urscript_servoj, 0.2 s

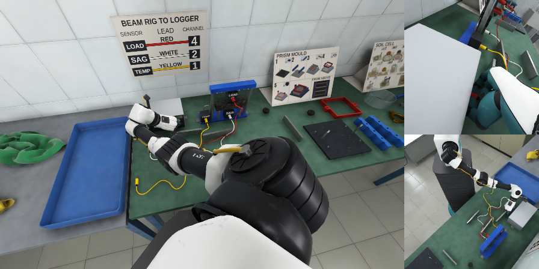R joints 42 9 34 -30 -92 138, 504 -449 29, 17 -19 -97, -73 -68 0, 0, tips 17 38 105, 18 59 107, 7 45 63, -10 43 55, -22 42 51. Torso joints 426. Base. Head -55 51. Camera 35 -64 703, 36 -51 -78, -82 -57 0
servoj([0.7360, 0.1641, 0.6008, -0.5163, -1.6132, 2.4034])
rq_move(255)
set_thumb([0.017, 0.038, 0.105])
set_index([0.018, 0.059, 0.107])
set_middle([0.007, 0.045, 0.063])
set_ring([-0.010, 0.043, 0.055])
set_little([-0.022, 0.042, 0.051])
set_torso([0.426])
set_base([0.000, 0.000, 0.0000])
set_head([-0.9588, 0.8911])

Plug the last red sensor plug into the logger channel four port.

servoj([0.7380, 0.1646, 0.6010, -0.5181, -1.6070, 2.3943])
rq_move(254)
set_thumb([0.022, 0.060, 0.090])
set_index([0.023, 0.036, 0.092])
set_middle([0.007, 0.044, 0.062])
set_ring([-0.010, 0.042, 0.056])
set_base([0.000, 0.000, 0.0002])
set_head([-0.9567, 0.8912])
